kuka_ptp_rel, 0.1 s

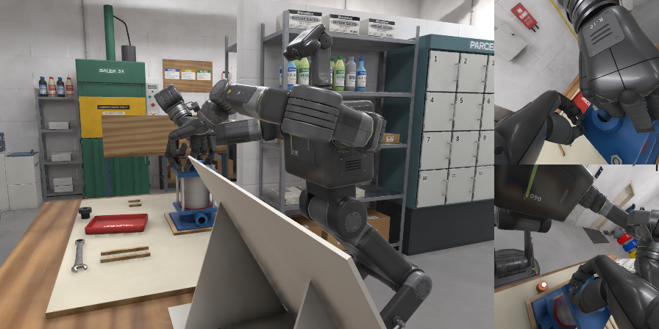R joints 83 27 -57 93 119 -97 -55, 396 -44 186, -6 8 -99, -61 79 10, 7, tips 15 34 124, 24 57 126, 6 55 125, -10 40 64, -22 39 58. L joints 105 37 -85 116 67 -72 58, 478 44 187, 9 -4 -99, -89 45 -10, 5, tips 15 -37 125, 24 -58 126, 6 -57 125, -10 -41 64, -21 -39 58. Torso joints 245. Base. Camera 647 971 343, -35 -92 -16, -93 36 1

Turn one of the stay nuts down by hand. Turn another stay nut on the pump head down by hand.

R: PTP_REL {A1 -0.28, A2 3.03, A3 -0.15, A4 4.83, A5 -3.79, A6 5.25, A7 8.93}
R: GRIP(0.0)
R: SET_ring({ring_x 0.0, ring_y 0.3, ring_z -1.5})
L: PTP_REL {A1 -0.29, A2 1.01, A3 -0.34, A4 -2.74, A5 7.97, A6 3.98, A7 -14.11}
L: GRIP(0.0)
L: SET_index({index_x -0.1, index_y 1.4, index_z -0.7})
L: SET_ring({ring_x 0.0, ring_y 0.0, ring_z -1.7})
